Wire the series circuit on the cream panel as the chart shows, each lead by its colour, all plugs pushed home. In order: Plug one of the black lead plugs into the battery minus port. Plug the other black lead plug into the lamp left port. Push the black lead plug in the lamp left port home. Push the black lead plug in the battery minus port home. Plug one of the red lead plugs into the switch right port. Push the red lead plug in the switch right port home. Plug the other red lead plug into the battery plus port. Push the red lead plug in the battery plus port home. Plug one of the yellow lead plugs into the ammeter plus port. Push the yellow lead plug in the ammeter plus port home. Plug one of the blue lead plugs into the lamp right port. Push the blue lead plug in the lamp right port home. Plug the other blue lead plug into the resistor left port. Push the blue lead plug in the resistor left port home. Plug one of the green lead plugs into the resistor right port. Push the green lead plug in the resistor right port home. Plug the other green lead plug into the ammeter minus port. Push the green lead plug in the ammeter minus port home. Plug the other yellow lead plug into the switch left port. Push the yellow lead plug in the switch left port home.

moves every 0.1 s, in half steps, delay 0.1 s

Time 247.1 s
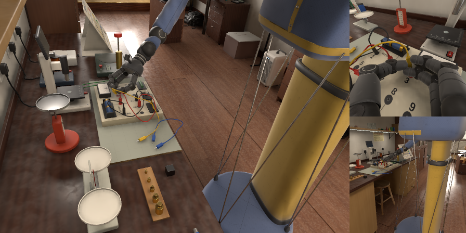C536 R450656492453552429421512560000t500488660i515514662m485500657e536542627

R501504498
R503506497
R504504501
R505504503
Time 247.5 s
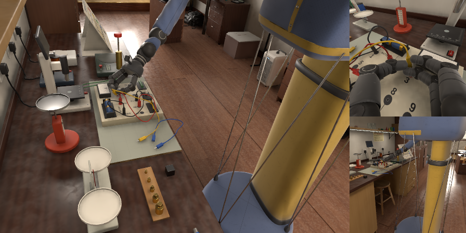C536 R450658492453552429421512560000t500488660i515514662m485500657e536543627

R503504503
R503504503
R505504505
R506506507
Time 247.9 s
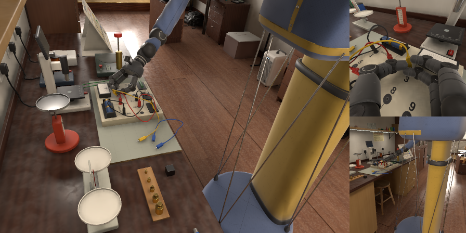C536 R450658492453552429421511560000t500488660i515514662m485500657e536544627

R506506507
R507504509
R506496507
R508496506
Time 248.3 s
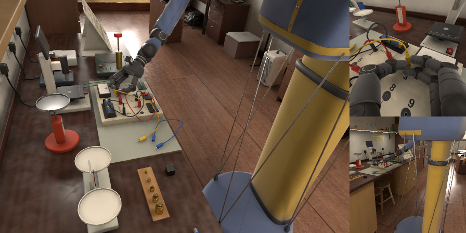C536 R451659494453552429421512560000t500487662i515511658m485499657e537543627

R507494504502500499500t500518488i500480489
R505494505504500499500t500510492i500499504m500500499
R504494505503500497500t500510493i500499504
R505496505503502497500t500509493i500499503
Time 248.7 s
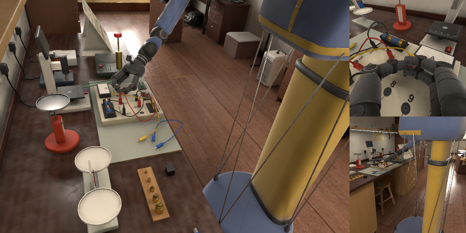C536 R452658495454554430421511561000t500491660i515502655m485501657e537542628

R505496505506502498500t500506495i500500502m500501501
R505496503t500505496i500501502m500501502
Rm500501501
Rm500501501
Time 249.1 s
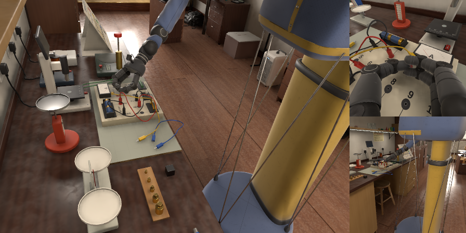C536 R452658496454556431422511561000t500492660i515502657m485502657e537541629

Rt500503497i500502502m500502502
Rt500502497i500503502m500503502
Rt500501498i500504503m500503502
Rt500500499i500504503m500504503
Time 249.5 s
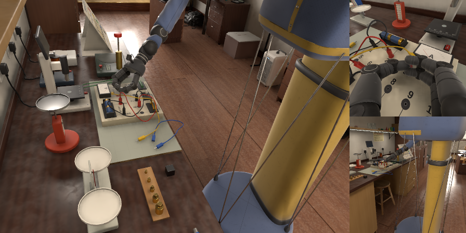C536 R452658496454556431422511561000t500491659i515504658m485504658e537541629

Rt500501499m500502502
Ri500501501
Rt500502499i500499500
Ri500499500
hold
Rt500501499
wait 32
R507476502505496496500i500500501
R508456508512490492500t500497500i500503501m500503501
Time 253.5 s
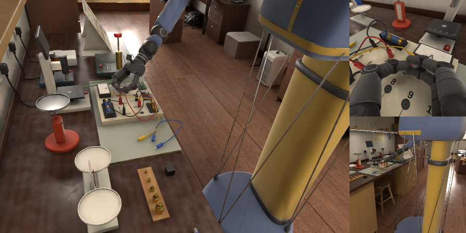C536 R453658496454557431422511561000t500492659i515506659m485506659e537541629

R503452510523480485500t500492500i500509501m500509501
R498462509531470477500t500489500i500512500m500512500
R492464508534464474500m500509500
R489462511534462472500
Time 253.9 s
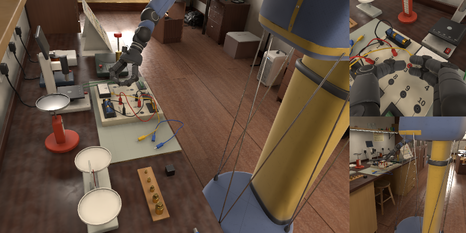C536 R452649499475574437413511548012t500482659i515516660m485516660e530529629

R489460511531460469500e413460447
R491466511524468475500
R495480505513482486500
hold
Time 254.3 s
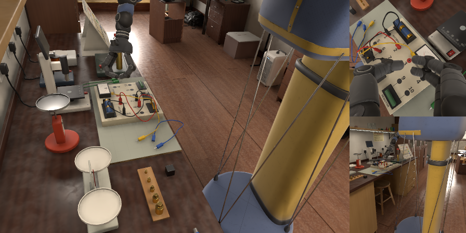C536 R451644502498584446407518532015t500480659i515518660m485518660e519524623

hold
hold
hold
hold
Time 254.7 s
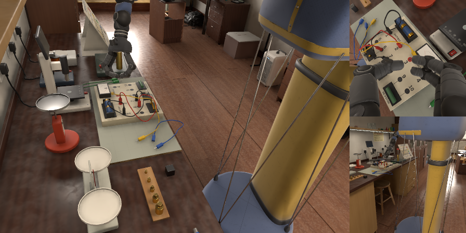C536 R451644502500585447407520531015t500480659i515518660m485518660e517523621

R501498496
hold
hold
R501498498501496502500m500501500
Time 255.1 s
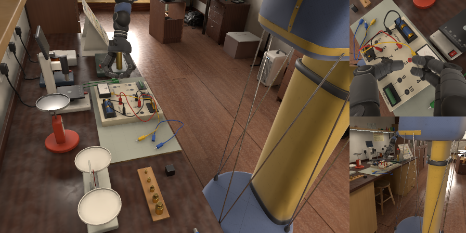C536 R451644501500585447407520531015t500480659i515518660m485518660e517523621

R500502484498474509500t500495500i500505500m500505500
R499506465496448516500m500505500
R499508459491434521500
R499508459488430524500e454500453
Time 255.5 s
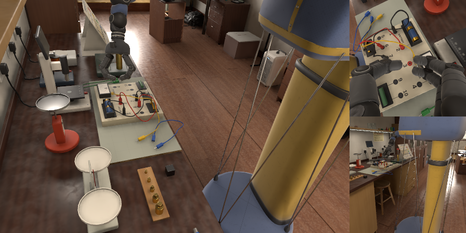C536 R451645496509583445401511500024t500476659i515522660m485522660e511525615

R499508465486432525500
R499508465482432526500
R501516466480436526500
R502522468480442524500
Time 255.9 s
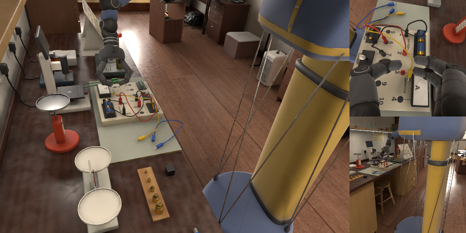C536 R450648489522578442412490453025t500475659i515523660m485523660e503525605

R500528479488464516500
R499530490495486505500e484514471
R503532497e493514481
R504528499e496514487
